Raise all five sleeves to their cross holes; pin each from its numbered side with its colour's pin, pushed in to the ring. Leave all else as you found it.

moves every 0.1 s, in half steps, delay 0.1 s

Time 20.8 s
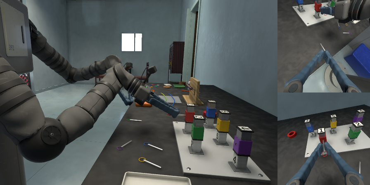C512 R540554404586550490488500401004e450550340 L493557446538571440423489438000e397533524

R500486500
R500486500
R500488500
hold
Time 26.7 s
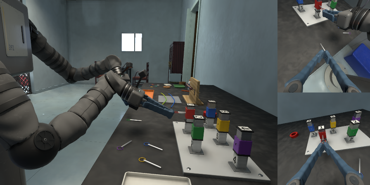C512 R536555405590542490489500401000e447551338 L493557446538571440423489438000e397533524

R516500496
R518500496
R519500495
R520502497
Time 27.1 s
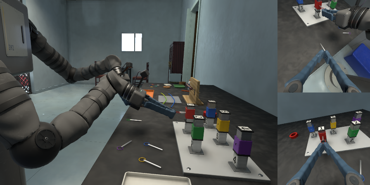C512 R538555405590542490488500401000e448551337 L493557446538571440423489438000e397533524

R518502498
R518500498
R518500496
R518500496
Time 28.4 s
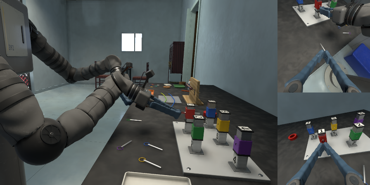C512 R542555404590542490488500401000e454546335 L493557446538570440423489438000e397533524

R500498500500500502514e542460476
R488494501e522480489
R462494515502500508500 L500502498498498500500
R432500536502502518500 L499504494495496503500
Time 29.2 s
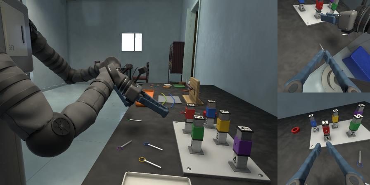C512 R527557414581558489486501401020e450549349 L492559444540567437427481434000e393537521

R409540587506508546500 L492528467465472508500
R414538581506508544500 L493526469467472508500
R426532571505506538500e450496602 L494522473471476507500e450552452
R445524554504504528500e473490568 L495518481479480507500
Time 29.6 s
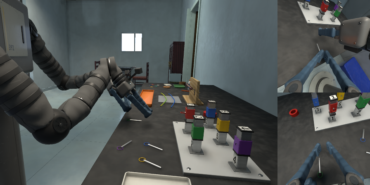C512 R511563429562578489481500402020e439551371 L491563439547556432440464428000e384547514

R465514533502502518500e492490535 L497512486486488503500
hold
R495502505 L500502498498498500500
hold
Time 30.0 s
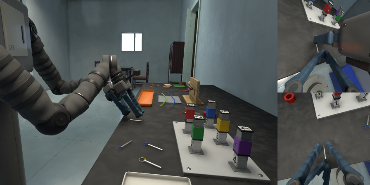C512 R505566434553584489480500402020e438550375 L491565436551552431446457428000e381550510

hold
R500500500
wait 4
R504506499 L503510495
R506514499 L506520492
R510522498 L506528490
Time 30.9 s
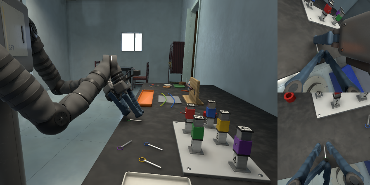C512 R506566434553584489480500402020e438550375 L491566436551552431446457428000e381550509

R510528498500502500500 L503528493
R506526499
R502522501 L500510498
hold
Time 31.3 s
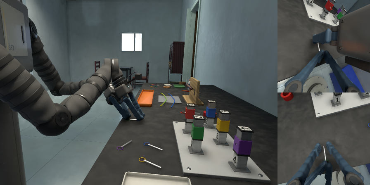C512 R507571434553584488479500402020e439550373 L491570435551552431446457428000e381551508

L500504500500500500500
hold
R500502500500500500480
hold
hold
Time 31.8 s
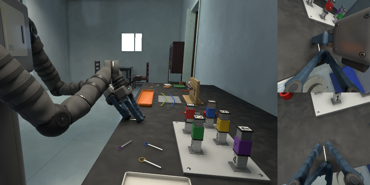C512 R507572434553584489479500402019e439550372 L491570435551551431446457428000e381551508

hold
hold
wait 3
L499494502
L496484507
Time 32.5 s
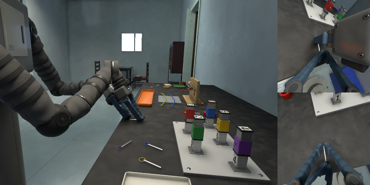C512 R507572434553584488479500402004e439550372 L491570435551552431446457428000e381551508

L483472524502500500500
R502498500 L471466542504502499500
R501488498 L458466557514508497500
R504474493 L451468565523514493500
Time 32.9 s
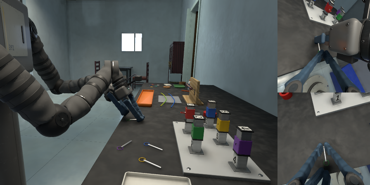C512 R507571434553584488479500402004e440550373 L487565441551553432445460427000e378548514

R516464474501498498500 L453470562529518491500
R533462447501498496500 L458476557529518493500
R553472418498496492500 L469482542523514495500
R563482401498496490500 L478488530518510498500
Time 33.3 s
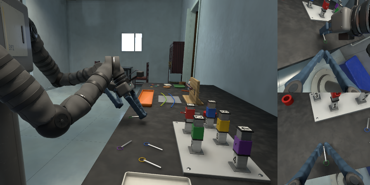C512 R512566427555583490481501402004e441551368 L480560451547562437436474427000e375538526

R569492392497496488500 L487494515510506498500
R572494387497496488500
R574494384498494490500
R572494387498494490500 L500500500
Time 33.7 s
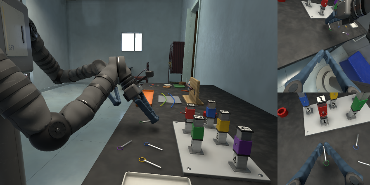C512 R524564408561579490483500401004e448550349 L478560453546564439434478428000e374536528

R572494387500494490500
R570494387500496490500
R567496392500496490500
R562500404500496490500
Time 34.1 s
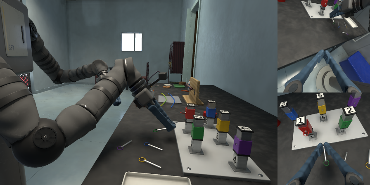C512 R536563389566575491486500401004e453546329 L478559453546564439434478428000e374536528

R544512432
R524522462499498496500
R509520486500498498500
hold
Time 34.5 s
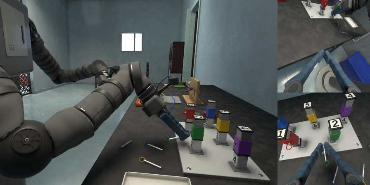C512 R542566380568573492488500401004e453543319 L478560453546564439434478428000e374536528

hold
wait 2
R500504500
R500510500
R500512500
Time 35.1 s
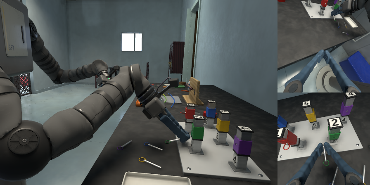C512 R542567380568573492488501401004e453543318 L478560453546564439434478428000e374536528

R500512498499500502500
R500508500
R500506500500500502510
R500502500500500500506
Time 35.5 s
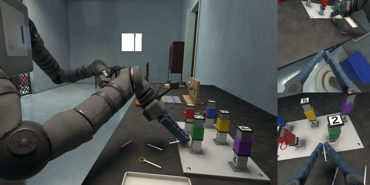C512 R542569379568573492488500401004e453543318 L478560453546564439434478428000e374536528

hold
hold
hold
R496498501499500496500
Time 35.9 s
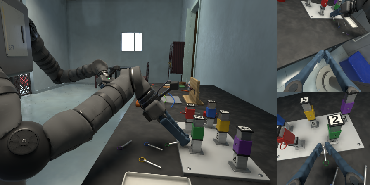C512 R542569379568573492488500401012e453543318 L478560453546564439434478428000e374536528

R494498501500500490500
R488496503498500482500
R486496501497500476500
R484496502497500476500
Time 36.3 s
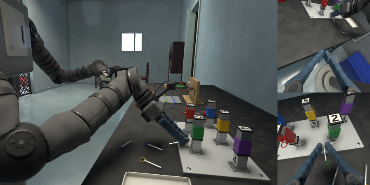C512 R541568380572568491488500401012e450544316 L478560453546564439434478428000e374536528

R484496502499500478500
R486500501497498480500
R486500501497500478500
R484502504497500476500
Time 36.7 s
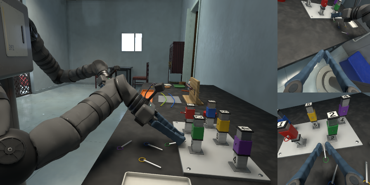C512 R538568380581558490488500401012e447546313 L478560453546564439434478428000e374536528

R482504504498500476500
R484504504498498476500
R486506501497498478500
R490506500497500480500
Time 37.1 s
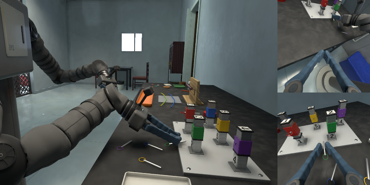C512 R536568380588546490488500401012e444547311 L478560453546564439434478428000e374536528

R492508500498500482500
R494510501498500484500
R496508501499500488500
R498506500498500492500
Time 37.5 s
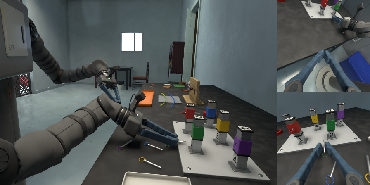C512 R534570380592537489488500401012e442548310 L478560453546564439434478428000e374536528

hold
hold
hold
hold
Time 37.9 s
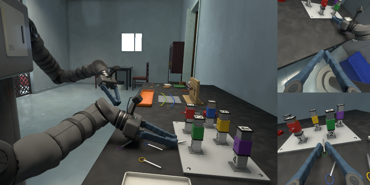C512 R534570380593534489488500401012e441548310 L478560453546564439434478428000e374536528

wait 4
R500502500500500500494
R500502500500500500494
R500502500500500500494
R500500500500500500494
hold
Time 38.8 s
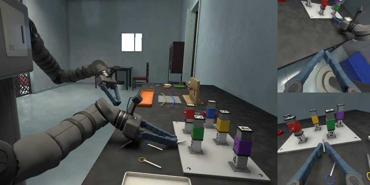C512 R534570381593534489488500401005e441548310 L478560453546564439434478428000e374536528

hold
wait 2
R500496500
R500486498500500502500
R499474494501500506500
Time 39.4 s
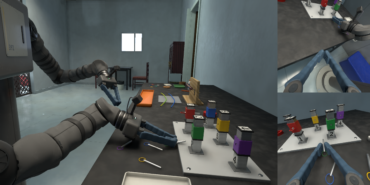C512 R534570381593534489488500401004e441548310 L478560453546564439434478428000e374536528

R496462484501500512500
R494456475503500520500
R492452467502502528500
R491452463503502532500
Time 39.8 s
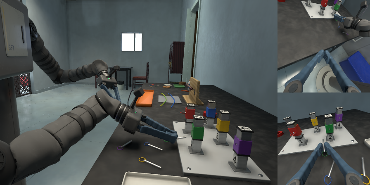C512 R533564378590542490489500401004e442546308 L478560453546564439434478428000e374536528

R491454463503500532500
R497462470502500526500
R505472478502500518500
R508482490
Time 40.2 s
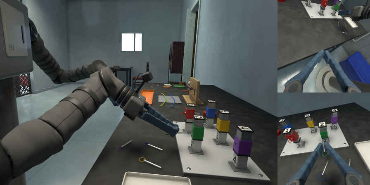C512 R532556372582557491489500401004e444545307 L478560453546564439434478428000e374536528

hold
hold
R502500500
hold
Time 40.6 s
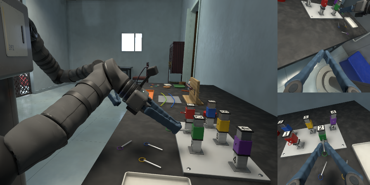C512 R533555371580559491488500401004e445544307 L478560453546564439434478428000e374536528

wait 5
R504500499
R508500498
R510500498
R510500500
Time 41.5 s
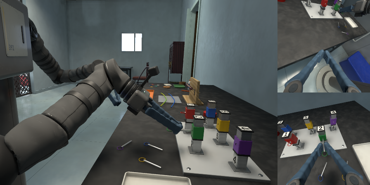C512 R534555371580559491488500401004e445544307 L478560453546564439434478428000e374536528

R508500500
R506500501
hold
R502500500
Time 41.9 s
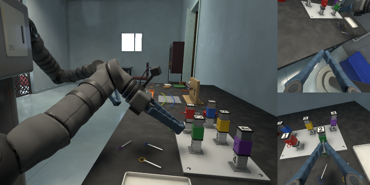C512 R536555371580559491488500401004e446544307 L478560453546564439434478428000e374536528

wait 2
R500498500500500498500
R500498500499500494500
R500496500498500490500
R500496500499500488500
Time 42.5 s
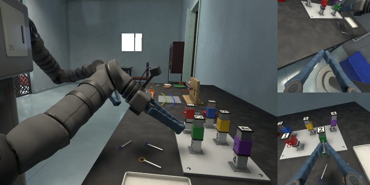C512 R535555371582557490488500401004e446544307 L478560453546564439434478428000e374536528

R502496500499500488500
R502494500500500490500
R502490500498500492500
R502486500
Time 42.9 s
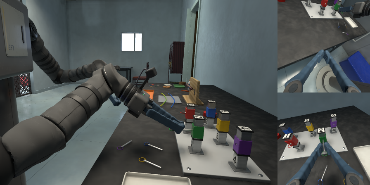C512 R535554371585552490488500401004e445543305 L478560453546564439434478428000e374536528

R502486500499500496500
R502486500
hold
hold
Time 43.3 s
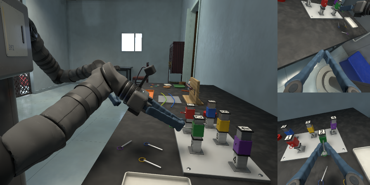C512 R536552371586551490488500401004e445543305 L478560453546564439434478428000e374536528

hold
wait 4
R500498500500500498500
R500498500499500496500
R500498500501500494500
